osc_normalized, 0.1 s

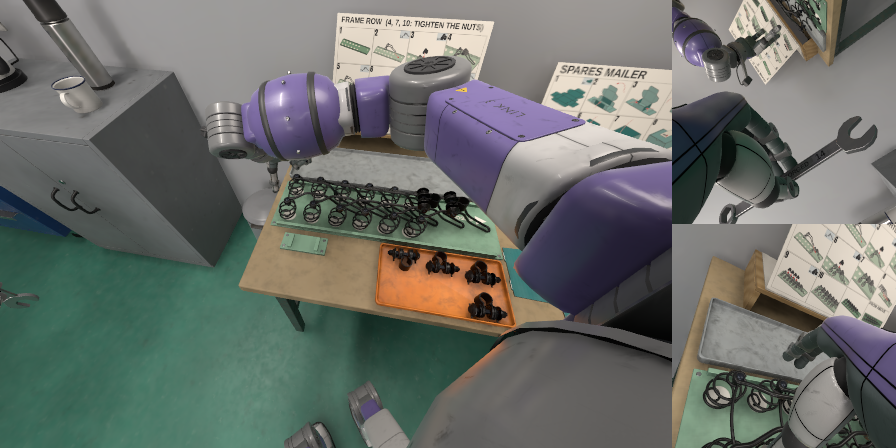R 574 -164 147, 4 -8 -100, 43 -90 9, 96, tips 15 -11 123, 23 105 124, 6 106 125, -10 40 66. L 494 343 240, 100 0 0, 0 100 1, 7, tips 14 -37 125, 22 -59 126, 4 -60 126, -10 -41 66. Base. Head -30 55. Camera 135 -36 558, 50 -29 -82, -50 -87 0

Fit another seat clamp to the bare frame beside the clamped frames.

[-0.029, -0.026, 0.000, 0.000, 0.000, 0.028, -1.00, 0.001, 0.027, 0.007, 0.000, -0.013, 0.005, 0.000, -0.008, -0.001, 0.000, 0.000, 0.000, 0.000, 0.000, 0.000, 0.000, 0.000, 0.000, 1.00, 0.000, 0.000, 0.000, 0.000, 0.000, 0.000, 0.000, 0.000, 0.000, 0.000, 0.000, 0.000, 0.000, 0.000, 0.000, 0.000, 0.000]
